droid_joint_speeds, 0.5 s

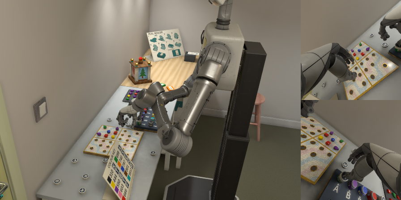R joints 9 15 -55 107 -20 -78 61, 493 -42 79, 8 0 -100, 100 0 8, 39, tips 14 23 134, 25 78 135, 7 78 136, -11 44 71. L joints 17 43 -57 127 4 -76 62, 485 158 141, 1 -1 -100, -98 18 -1, 37, tips 14 -24 134, 26 -78 135, 7 -78 135, -11 -44 71. Torso joints 877. Base. Camera 159 1407 990, 14 -87 -47, -98 -19 4

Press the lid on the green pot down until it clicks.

[0.00, 0.01, -0.02, -0.10, -0.02, 0.10, 0.06, 0.63, 0.000, 0.000, 0.000, 0.000, 0.000, 0.000, 0.000, 0.000, 0.000, 0.000, 0.000, 0.000, 0.01, 0.00, 0.00, -0.02, 0.02, 0.01, 0.00, 0.64, 0.000, 0.000, 0.000, 0.000, 0.000, 0.000, 0.000, 0.000, 0.000, 0.000, 0.000, 0.000, -0.001, 0.000, 0.000, 0.000]
